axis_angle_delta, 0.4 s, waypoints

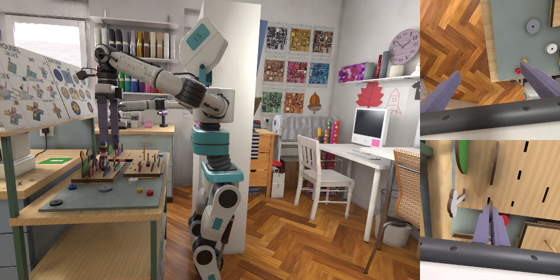R 591 -265 100, 0 0 -100, -100 2 0, 5. L 456 420 289, 0 0 -100, 0 -100 0, 128. Base. Camera 253 1244 416, -17 -97 -17, -99 17 4

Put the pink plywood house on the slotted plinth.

right position: -9.1 10.9 0.7; rotation: -0.58 0.19 -0.79 0.1; gripper: 0.0
left position: 0.0 0.0 0.0
base: 0.0 0.0 0.0
